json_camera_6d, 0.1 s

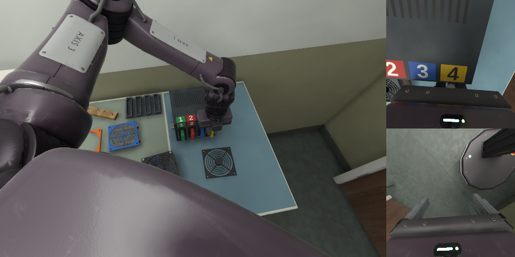R 329 568 517, 0 50 86, -88 -41 24, 110. L 73 10 713, 0 50 87, 98 -15 9, 17. Base. Head 29 60. Camera 1502, 0 -50 -87
{"right": {"position": [0.329, 0.568, 0.517], "rotation": [-0.477, 0.760, -0.442, -0.879, -0.412, 0.240], "gripper": 0.110}, "left": {"position": [0.073, 0.010, 0.713], "rotation": [-0.178, -0.851, 0.494, 0.984, -0.154, 0.089], "gripper": 0.017}, "base": [0.000, 0.000, 0.000], "head": [0.498, 1.045]}

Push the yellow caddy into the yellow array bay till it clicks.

{"right": {"position": [0.329, 0.568, 0.518], "rotation": [-0.477, 0.759, -0.443, -0.879, -0.412, 0.241], "gripper": 0.110}, "left": {"position": [0.073, 0.003, 0.688], "rotation": [-0.178, -0.855, 0.487, 0.984, -0.154, 0.088], "gripper": 0.028}, "base": [0.000, 0.000, 0.000], "head": [0.498, 1.044]}
